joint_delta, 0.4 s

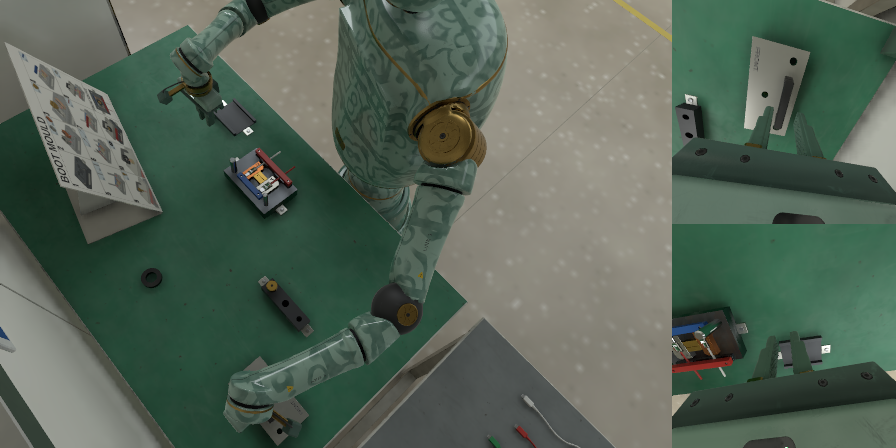R joints 45 34 -47 105 104 -136 -105, 439 -199 112, -1 0 -100, 43 -90 -1, 18. L joints 56 49 -40 55 96 -110 -37, 518 517 106, -1 -1 -100, 92 38 -1, 30. Torso joints 373. Base. Camera 495 605 1162, -23 -36 -90, -93 35 10

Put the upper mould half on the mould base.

R500500500499500500500500 L494482499467474533465510 B500500500
